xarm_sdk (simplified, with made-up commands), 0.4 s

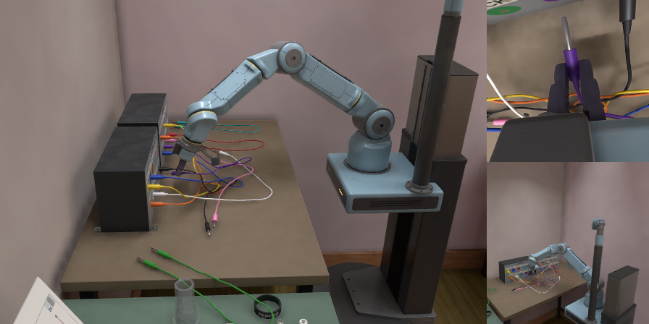R 724 200 73, 39 0 -92, -1 -100 0, 12. Base. Camera 621 1566 748, -6 -90 -43, -100 6 1
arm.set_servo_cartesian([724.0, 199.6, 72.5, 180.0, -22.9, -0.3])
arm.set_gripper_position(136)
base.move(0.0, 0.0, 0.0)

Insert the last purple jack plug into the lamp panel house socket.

arm.set_servo_cartesian([729.0, 199.3, 61.5, 180.0, -23.0, -0.3])
arm.set_gripper_position(5)
base.move(0.0, 0.1, 0.0)
